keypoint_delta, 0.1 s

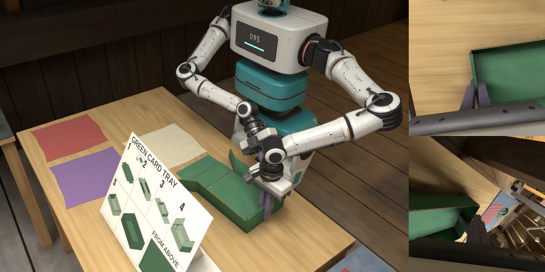R 224 822 866, 30 58 -76, 67 -69 -27, 0. L 191 892 794, 0 100 0, -66 0 76, 8. Base. Camera 920, 0 59 81, 100 0 0

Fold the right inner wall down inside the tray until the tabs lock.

R512505485498501500504495498 L499503499507500495496500507 B500500500
